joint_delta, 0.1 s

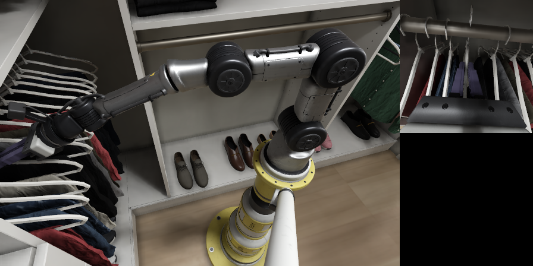R joints -34 4 82 28 -78 -11 -106, 554 419 1011, 66 65 -37, 70 -71 0, 9. Camera 39 432 1404, 33 -58 -75, -87 -49 0

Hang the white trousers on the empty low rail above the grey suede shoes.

R497528488472505502497491
